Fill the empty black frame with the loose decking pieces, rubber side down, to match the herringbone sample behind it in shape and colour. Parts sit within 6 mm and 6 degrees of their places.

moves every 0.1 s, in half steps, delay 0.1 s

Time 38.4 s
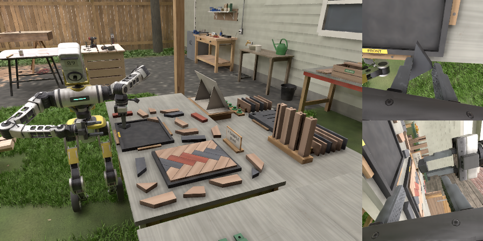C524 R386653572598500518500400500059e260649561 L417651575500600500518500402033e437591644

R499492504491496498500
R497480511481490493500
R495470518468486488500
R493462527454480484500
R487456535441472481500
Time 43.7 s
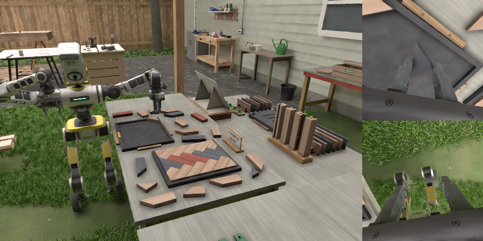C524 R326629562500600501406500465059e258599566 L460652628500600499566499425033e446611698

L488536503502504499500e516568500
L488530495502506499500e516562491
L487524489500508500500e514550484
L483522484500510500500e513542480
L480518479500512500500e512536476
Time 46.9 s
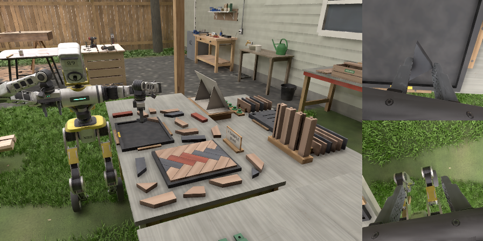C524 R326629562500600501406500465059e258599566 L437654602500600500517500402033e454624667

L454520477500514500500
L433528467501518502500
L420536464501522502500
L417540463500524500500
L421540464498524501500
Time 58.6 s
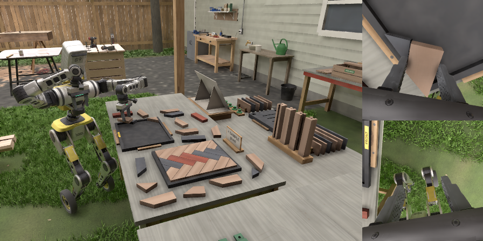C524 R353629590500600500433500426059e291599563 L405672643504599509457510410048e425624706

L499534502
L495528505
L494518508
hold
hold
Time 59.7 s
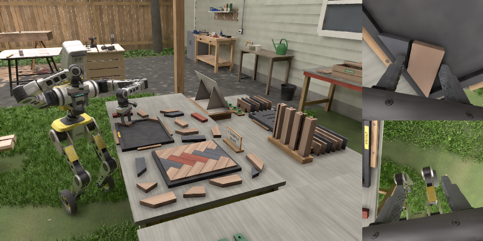C524 R353629590500600500433500426059e291599563 L404678644504600509457510410057e425627707

L500478500
L510470506500496500508
L527470515500492500500
L552476529498486499500
L578484543498478499500
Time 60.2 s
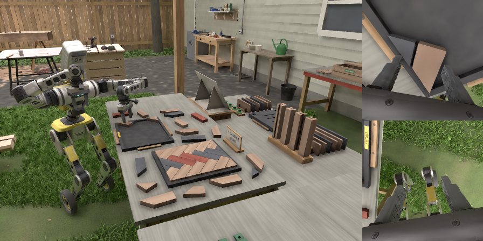C524 R353629590500600500433500426059e291599563 L408672646504600509461509408065e425625713

L595492553496472499500
L603498557496470499500
L603500559498470499500
L601500557498470499500e489498549
L601500557496470499500
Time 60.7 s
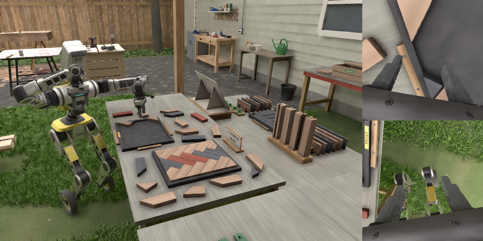C524 R353629590500600500433500426059e291599563 L435670661502600506488506401065e423626730

L603500557496470499500
L603502557498470499500
L603500557498470499500
L600500555496470499500
L600502555496470499500
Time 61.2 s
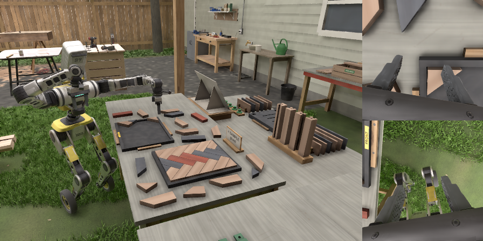C524 R353629590500600500433500426059e291599563 L464670677501600503517502401065e422627733

L597510552498472501500
L587520546498474501500
L568526535499480498500
L543528521499488498500
L523520508499494498500
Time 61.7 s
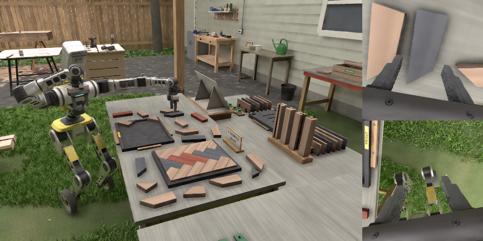C524 R353629590500600500433500426059e291599563 L486675690499600500539500408065e424628724

L509508502
L502502499
hold
hold
hold
hold
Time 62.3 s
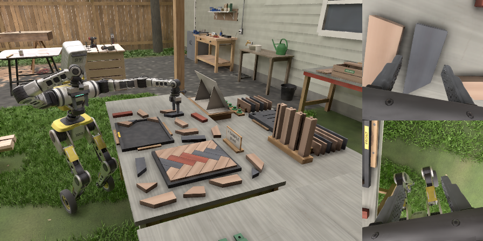C524 R353629590500600500433500426059e291599563 L488677690500600500541500409065e424628723

L499500498
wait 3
L500516500
L500528500
L501520502500498500500
L500506500500498500460
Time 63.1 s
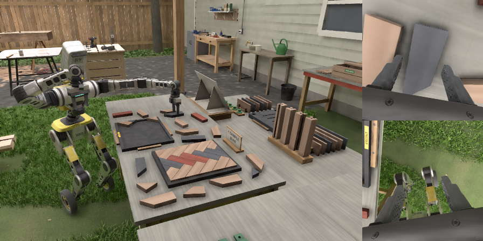C524 R353629590500600500433500426059e292599563 L488680690500600500541500409065e424630723

L500500500500500500460
L500500500500500500460
L500500500500500500490
L500496500500500500490
L500478500500500500490
L498456499500502500500
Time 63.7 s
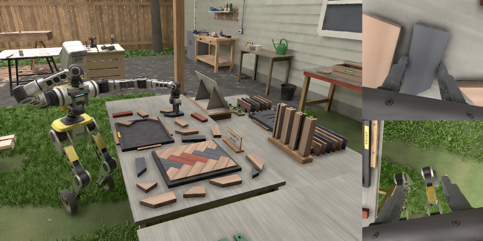C524 R353629590500600500433500426059e292599563 L488680690500600500541500409048e424629723

L487448491500514500500
L474450482501528502500
L454462469501548504500
L438476457501564504500e492488525
L430488451501572504500
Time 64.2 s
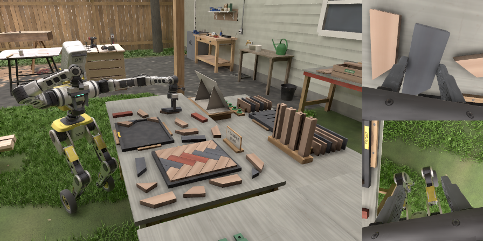C524 R353629590500600500433500426059e292599563 L481668685499600501514501401048e423625727

L428496451499576504500
L428500449497576505500
L428500451499574504500
L428500451499574504500
L428500449498576507500
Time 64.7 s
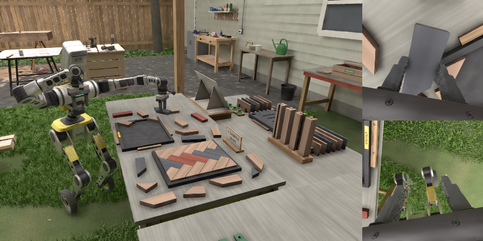C524 R353629590500600500433500426059e291599563 L461667671497600502445500416048e423625729

L428500451498576507500
L428500451497574505500
L428498451497574505500
L428498451496574507500
L430500451496574507500e504492470
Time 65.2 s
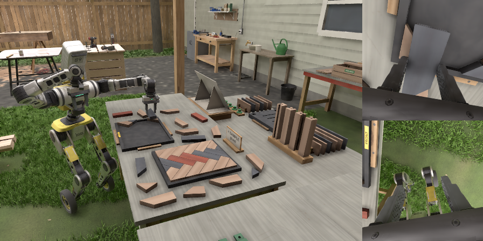C524 R353629590500600500433500426059e291599563 L441667658494600504403495474048e424626723

L430502451495572505500
L436504455495566505500
L446510463495556505500
L464512475497540503500
L477512486499524502500
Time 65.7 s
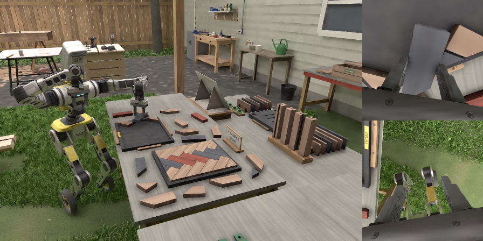C524 R353629590500600500433500426059e291599563 L424669646491600504407491535048e425626715

L490506492
L498500499500502500500
hold
hold
hold
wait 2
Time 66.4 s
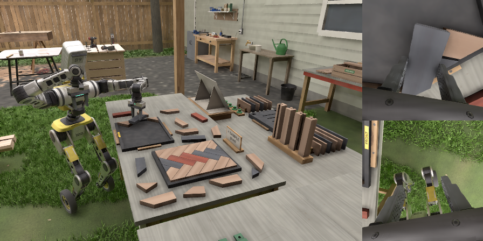C524 R353629590500600500433500426059e291599563 L422670645491600504410490542048e425626714

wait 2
L501502502
L501508502500498500500
L501524502
L500536500
L499532502
L498520507
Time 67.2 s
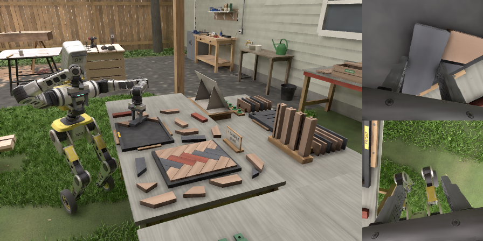C524 R353629590500600500433500426059e291599563 L422677646491599505409490541048e425629715

L497510505
hold
hold
L498500501501500502510
L498500501501500502509
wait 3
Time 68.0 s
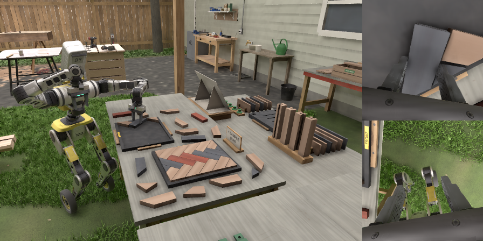C524 R353629590500600500433500426059e291599563 L421678646491599504410490542048e425630716

hold
L500498500
L502486499
L501474504499496498508
L502474522501486498500
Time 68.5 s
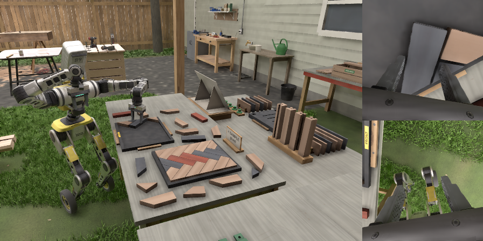C524 R353629590500600500433500426059e291599563 L421675646491600504409490541065e425629716

L503480547501472498500
L504486582500450494500
L504492611502430491500
L505498625502422493500
L505502625502422493500
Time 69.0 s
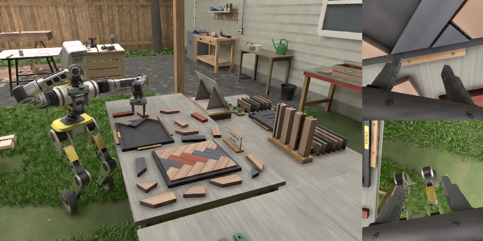C524 R353629590500600500433500426059e291599563 L423672671495600501401496490065e419629741

L504510613500428494500
L502520597500438494500
L503522570501456496500
L502518543499474498500
L501512518500488500500
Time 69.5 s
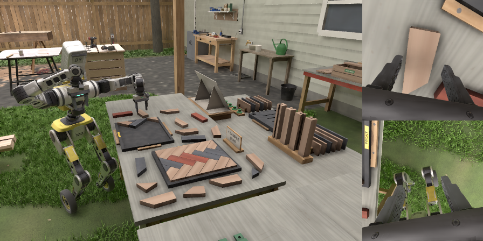C524 R353629590500600500433500426059e291599563 L424676693500600499418500443065e405631763

hold
hold
hold
L500514500
L498528501
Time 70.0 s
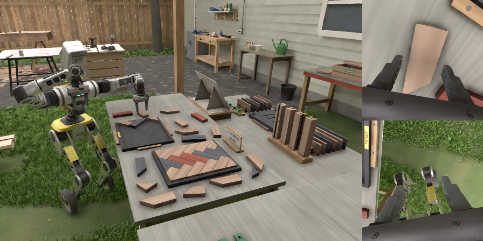C524 R353629590500600500433500426059e291599563 L424678694500600500418500442065e405631763

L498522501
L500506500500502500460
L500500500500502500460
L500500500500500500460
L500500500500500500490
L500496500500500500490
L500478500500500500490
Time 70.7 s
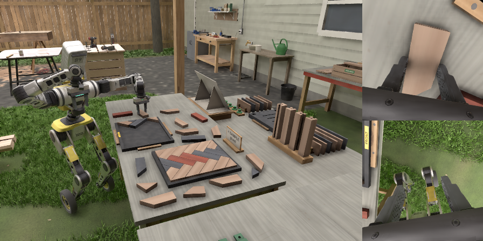C524 R353629590500600500433500426059e291599563 L423681694500600500418500443048e404631763

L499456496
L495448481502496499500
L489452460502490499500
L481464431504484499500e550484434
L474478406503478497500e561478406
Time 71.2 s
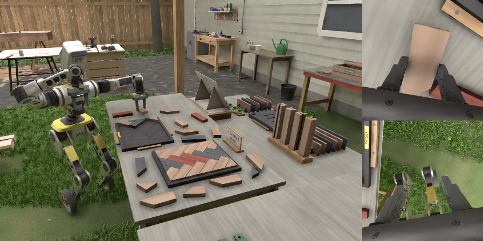C524 R353629590500600500433500426059e291599563 L422670688500600501421501438049e412629754

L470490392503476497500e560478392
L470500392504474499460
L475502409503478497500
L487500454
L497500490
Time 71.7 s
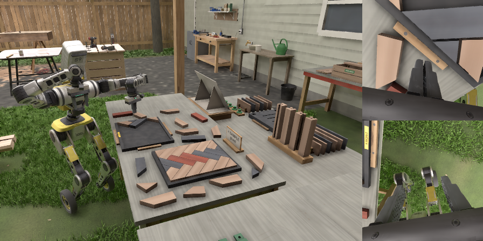C524 R353629590500600500433500426059e291599563 L414668661502600506436506424000e423625729

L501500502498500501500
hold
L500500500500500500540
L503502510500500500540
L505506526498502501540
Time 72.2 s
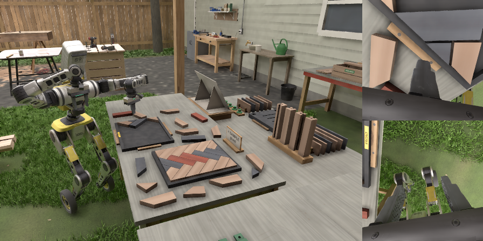C524 R353629590500600500433500426059e291599563 L414668661502600505436505423025e423625730

L509512549496502501540
L516516572496504501540
L518516580497504503516
L516516574497504503500
L512516557496504501500
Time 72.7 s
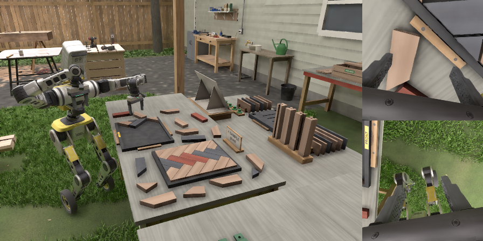C524 R353629590500600500433500426059e291599563 L418671678501600502434502425095e414629750

L508512535
L503508520
hold
hold
L499502498501500502470
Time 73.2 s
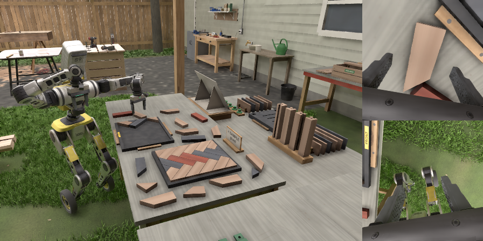C524 R353629590500600500433500426059e291599563 L419674685501600500433500426095e411630756

L500514500
L500528500
L500532500
L500528500
L500516500
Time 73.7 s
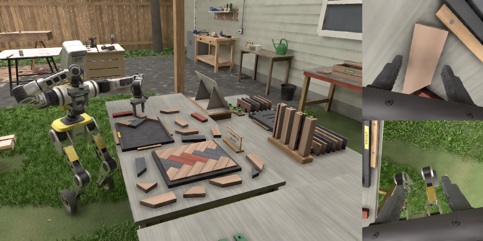C524 R353629590500600500433500426059e291599563 L419680685500600500433500426065e410631756

L500506500500500500460
L500500500500500500460
L500498500500500500460
L500498500500500500490
L500496500500500500490
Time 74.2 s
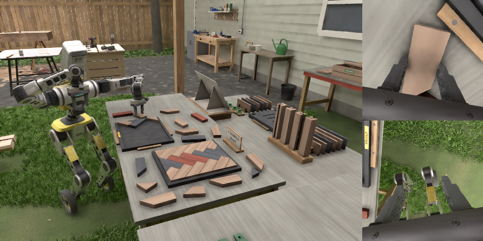C524 R353629590500600500433500426059e291599563 L419681685500600501432500426048e410631756

L500478500500500500490
L501456496
L496450478500498500500
L490452457501494498500
L482464426503488497500e546480419
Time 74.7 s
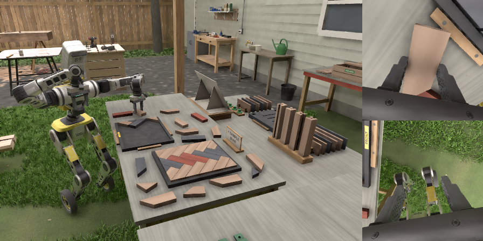C524 R353629590500600500433500426059e291599563 L418671680500600501434501425048e414629751

L474478399506484498500e554476388
L471490386507482496500e549480370
L470498384505482496500e535482370
L470500384503482497500
L471500386503482497500
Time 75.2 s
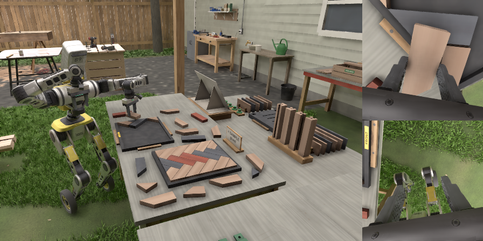C524 R353629590500600500433500426059e291599563 L410668650502600507448507415048e425623716

L474506397505484495500
L480510412503488495500
L487512437501492498500
L492510463500494500500
L496506485
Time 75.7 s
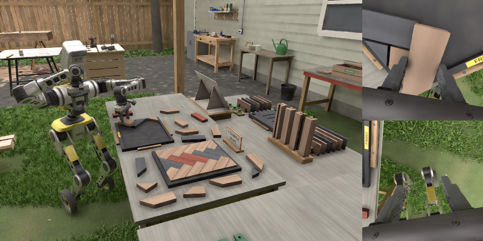C524 R353629590500600500433500426059e291599563 L405670629504599511458511410048e422623693

L499502496
hold
hold
L502502499
L501506498501500498500
L499522498
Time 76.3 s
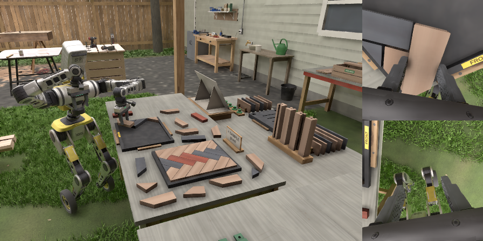C524 R353629590500600500433500426059e291599563 L405671629505599510458512410048e422623692

L498534501500500500500
L498532507
L497522511
L496510509
hold
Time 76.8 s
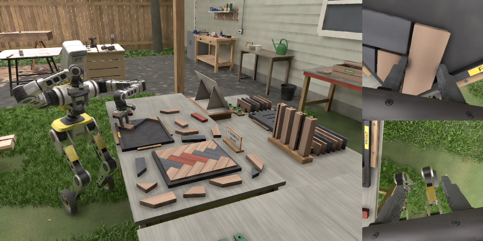C524 R353629590500600500433500426059e291599563 L404678630505599510458511410048e423627693

hold
hold
L500500500500500500510
L500500500500500500509
hold
hold
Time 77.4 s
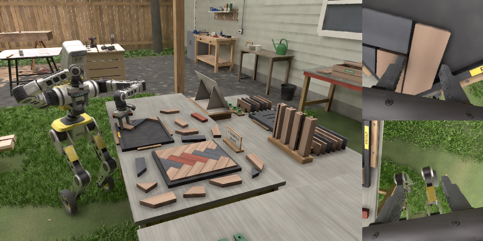C524 R353629590500600500433500426059e291599563 L404678630505599510458511410057e423627693

L500492500
L500478500
L508470508500504500508
L525470522501514502500
L548476545499530504500
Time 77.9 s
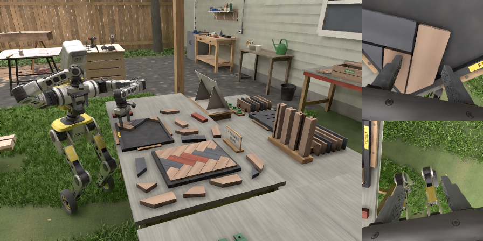C524 R353629590500600500433500426059e291599563 L407673632505599510454511412065e423624696

L571484568500546506500
L585490582500556506500
L591496589500558506500
L593500590500560506500
L593500589499560504500
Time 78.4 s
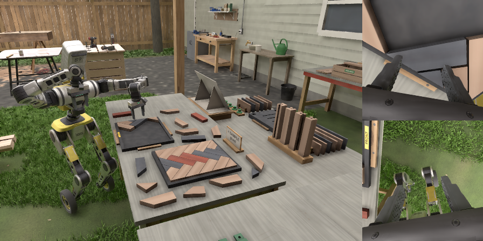C524 R353629590500600500433500426059e291599563 L430670654503600507416506446065e424626722

L591500589499560504500e482502580
L591500589499562504500e483502565
L592500587499562504500e483504552
L593500589499560504500e485500542
L593500589499560502500
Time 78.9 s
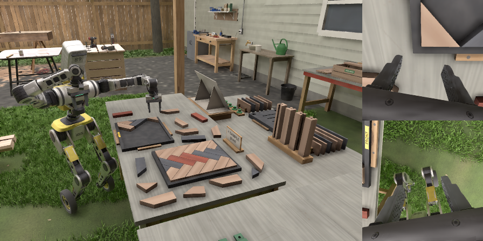C524 R353629590500600500433500426059e291599563 L456670679501600504400501500065e420627739

L591500589499562502500
L591500589499562502500
L593500589498560501500
L587504582498556501500
L578512572498552501500
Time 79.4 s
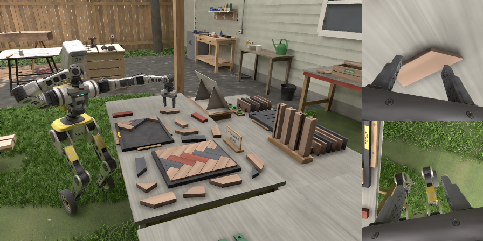C524 R353629590500600500433500426059e291599563 L481671703500600501415500553065e420627740

L560516554498542501500
L539516535500528500500
L521510517501514498500
L510504506501506498500
hold
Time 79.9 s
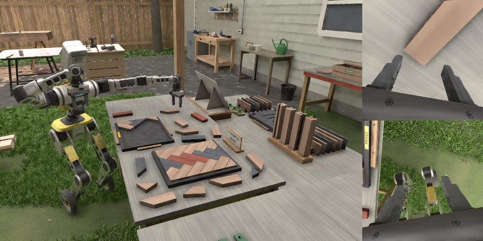C524 R353629590500600500433500426059e291599563 L491674713500600500430500571065e422628733

L501500498500500500500
hold
L499500498
hold
B501500499
B506500492
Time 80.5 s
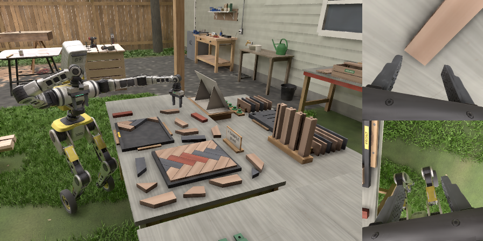C524 R353629590500600500433500426059e291599563 L491674712500600500430500571065e422628733

B516500479
L501500496 B528499464
R501502496 L502500493 B539498451
L500500494 B547498441
B552497434
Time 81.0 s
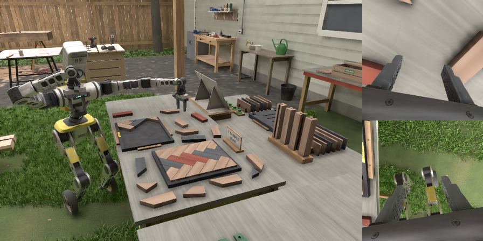C524 R351629575500600500424500435059e286599554 L503674678500600500439500580065e441628702

B554496430
R498500499 L499500498 B554496430
B551497434
B545498441
R501500502 B538498451
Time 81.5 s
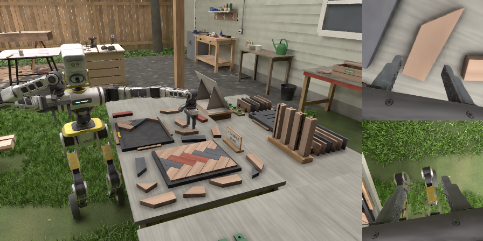C524 R342629544500600501410500457059e273599541 L515674604500600500462500593065e461628645

L501498504 B529499463
B517499477
L502498506 B507500491
R501498504 B506500500
L501500504 B514500501
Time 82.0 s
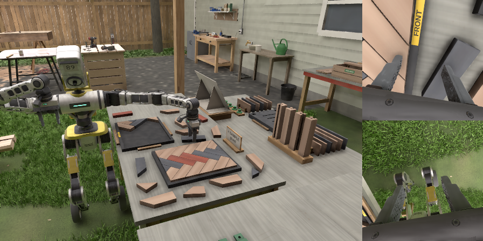C524 R336629533500600501406500466059e269599537 L515673576500600500471500596065e464627626

B525500500
B536500500
B544500500
B551500500
B557500500
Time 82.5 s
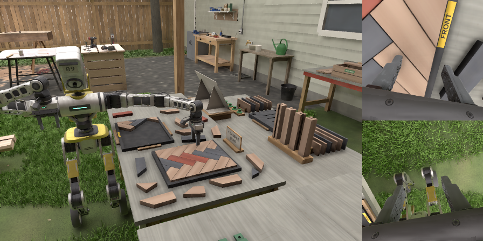C524 R343629516500600500406500466059e277599518 L521674560500600500471500596065e471628608

B562500500
B565500500
B566500500
B566500500
B564500500
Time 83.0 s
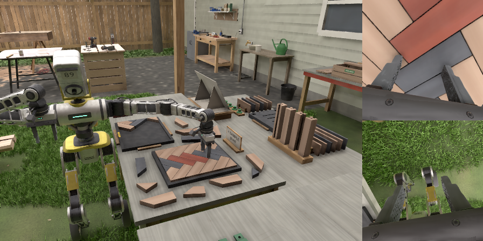C524 R355629483500600500406500466059e289599484 L533674527500600500471500596065e484628574

B561500500
L500500500 B556500500
B550500500
B543500500
B535500500
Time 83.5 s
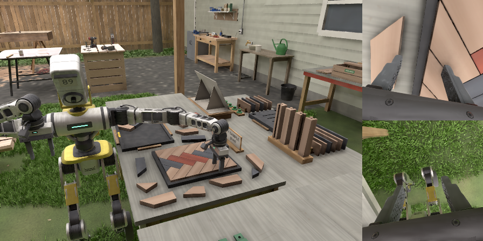C524 R366629453500600501406500466059e299599456 L544674497500600500471500596065e494628545

B526500500
B516500500
hold
hold
hold
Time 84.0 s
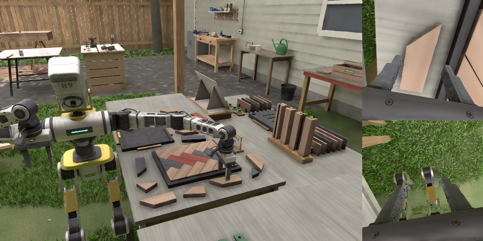C524 R369629444500600501406500466059e302599449 L548674488500600500471500596065e497628538

hold
hold
hold
L501516489
L503532481500498500500
